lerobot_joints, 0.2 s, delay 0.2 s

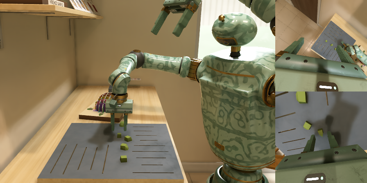R joints 116 39 -106 98 -112 95 -37, 550 -192 60, 1 0 -100, 91 -41 1, 41. L joints 154 22 -86 80 150 -129 106, 522 107 473, 53 0 -85, 0 -100 0, 110. Torso joints 199. Base. Camera 916 752 490, -42 -87 -26, -90 43 2
{"right_j1.pos": 115.8, "right_j2.pos": 38.8, "right_j3.pos": -106.2, "right_j4.pos": 98.0, "right_j5.pos": -112.0, "right_j6.pos": 95.3, "right_j7.pos": -36.9, "right_grip.pos": 37, "left_j1.pos": 154.1, "left_j2.pos": 22.3, "left_j3.pos": -86.4, "left_j4.pos": 79.9, "left_j5.pos": 150.3, "left_j6.pos": -128.9, "left_j7.pos": 106.0, "left_grip.pos": 100, "t1.pos": 199.0, "forward.pos": 0.0, "left.pos": 0.0, "turn_left.pos": 0.0}

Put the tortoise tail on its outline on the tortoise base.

{"right_j1.pos": 115.3, "right_j2.pos": 38.2, "right_j3.pos": -106.1, "right_j4.pos": 97.7, "right_j5.pos": -112.1, "right_j6.pos": 94.7, "right_j7.pos": -36.7, "right_grip.pos": 37, "left_j1.pos": 154.0, "left_j2.pos": 22.3, "left_j3.pos": -86.4, "left_j4.pos": 79.9, "left_j5.pos": 150.2, "left_j6.pos": -128.9, "left_j7.pos": 105.9, "left_grip.pos": 100, "t1.pos": 199.0, "forward.pos": 0.0, "left.pos": 0.0, "turn_left.pos": 0.0}
